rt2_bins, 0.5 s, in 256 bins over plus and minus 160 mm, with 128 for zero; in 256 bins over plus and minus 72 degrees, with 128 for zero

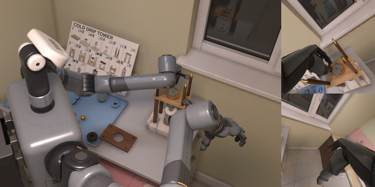R 542 -224 1338, 0 0 -100, 100 0 0, 96, tips 17 -13 122, 29 106 123, 6 107 125, -18 107 121. L 659 276 1099, 0 0 -100, -69 -73 0, 0, tips 17 -36 124, 24 -58 125, 6 -45 64, -14 -43 56. Base. Camera -14 -780 2315, 30 62 -72, 91 -40 3

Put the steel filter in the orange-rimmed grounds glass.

0 128 128 128 128 128 128 0 128 128 128 128 128 128 128 128 128 128 128 128 130 130 119 129 128 129 255 128 128 128 128 128 128 128 128 128 128 128 128 128 128 128
